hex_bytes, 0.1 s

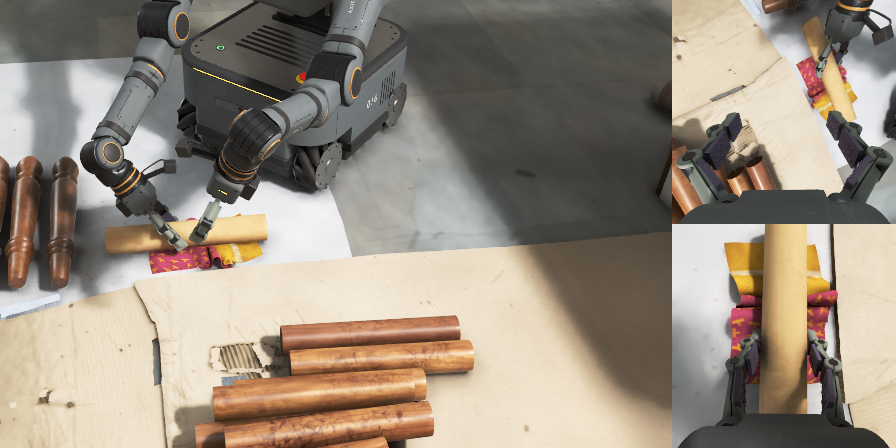R -259 1151 1357, 60 80 -6, 19 -21 -96, 55. L -171 942 1164, -39 90 21, 20 -14 97, 106. Camera 1182, 4 63 78, 100 -6 0

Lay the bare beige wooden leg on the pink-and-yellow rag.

800800800800800800491800800800800800800000
